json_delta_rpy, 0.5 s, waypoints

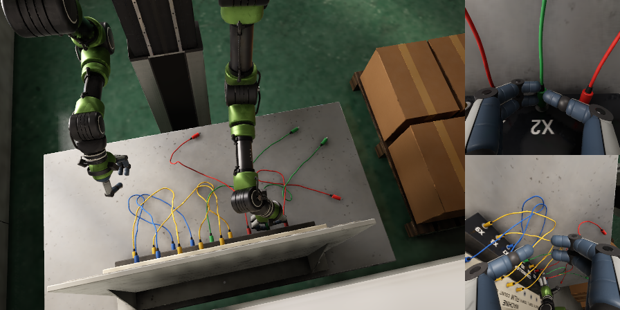R 319 -200 1064, 9 24 -97, -94 34 -1, 24, tips 0 -21 129, 12 20 131, -12 19 130. L 515 237 885, 17 0 -98, 10 99 2, 3, tips 0 9 126, 12 -11 130, -12 -11 131. Base. Camera 737 67 2153, -37 7 -93, 19 98 0

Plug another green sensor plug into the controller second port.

{"right": {"position": {"x": 0.8, "y": 0.2, "z": -0.2}, "thumb": {"thumb_x": 0.0, "thumb_y": -0.3, "thumb_z": -0.2}, "index": {"index_x": 0.0, "index_y": -0.1, "index_z": -0.2}, "middle": {"middle_x": 0.0, "middle_y": 0.3, "middle_z": 0.5}}, "left": {"position": {"x": 13.3, "y": -1.0, "z": 3.6}, "rotation": {"roll": -0.1, "pitch": -0.3, "yaw": 0.0}, "grip": 0.00, "thumb": {"thumb_x": 0.0, "thumb_y": -14.4, "thumb_z": -10.3}, "index": {"index_x": 0.0, "index_y": 13.7, "index_z": -8.0}, "middle": {"middle_x": 0.0, "middle_y": 16.0, "middle_z": -9.9}}, "base": {"forward": 0.2, "left": -0.1, "turn_left": 0.0}}
